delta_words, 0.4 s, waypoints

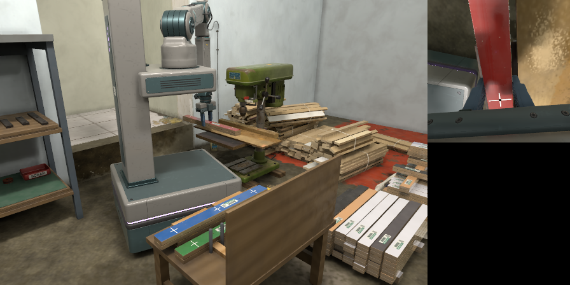R -45 474 1691, 4 100 -4, 74 0 67, 40. Base. Camera 831, 0 33 94, 100 1 0

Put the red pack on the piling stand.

R right 93 up 15 near 112 cw 7 close 10 B500500500
